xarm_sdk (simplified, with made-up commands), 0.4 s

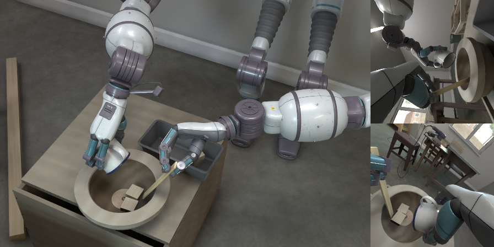R 731 -400 518, 1 -8 -100, 99 -16 2, 74, tips 21 10 153, 30 106 155, 6 104 154. L 756 -209 559, 90 -19 -40, 3 93 -38, 0, tips 22 -47 153, 30 -68 154, 7 -66 154. Camera 1464 14 1483, -68 -18 -71, -31 95 5
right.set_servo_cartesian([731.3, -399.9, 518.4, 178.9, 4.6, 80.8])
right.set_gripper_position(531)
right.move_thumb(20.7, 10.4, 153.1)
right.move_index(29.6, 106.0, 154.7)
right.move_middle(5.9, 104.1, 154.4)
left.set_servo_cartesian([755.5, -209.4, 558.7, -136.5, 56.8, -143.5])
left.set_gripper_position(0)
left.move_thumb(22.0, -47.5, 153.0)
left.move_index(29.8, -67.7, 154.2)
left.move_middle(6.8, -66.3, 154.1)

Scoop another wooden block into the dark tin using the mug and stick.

right.set_servo_cartesian([737.7, -386.0, 474.2, 178.6, 10.5, 80.7])
right.set_gripper_position(426)
right.move_thumb(22.0, 39.2, 150.1)
right.move_index(29.6, 86.6, 153.5)
right.move_middle(6.5, 94.9, 152.6)
left.set_servo_cartesian([761.0, -201.4, 544.0, -128.9, 52.3, -137.4])
left.move_thumb(22.2, -68.4, 145.1)
left.move_index(29.3, -56.0, 149.5)
left.move_middle(7.0, -58.7, 150.5)
